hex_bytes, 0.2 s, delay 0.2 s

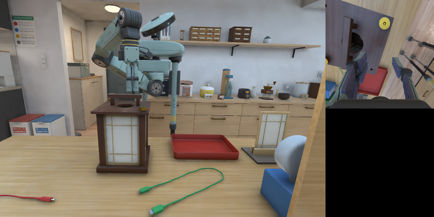R -124 76 668, 0 100 0, -29 0 96, 57. Base. Camera 1159, 1 24 97, 100 -3 0

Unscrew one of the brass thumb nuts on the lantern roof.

92F7B47F98057FAC87AE3800800800
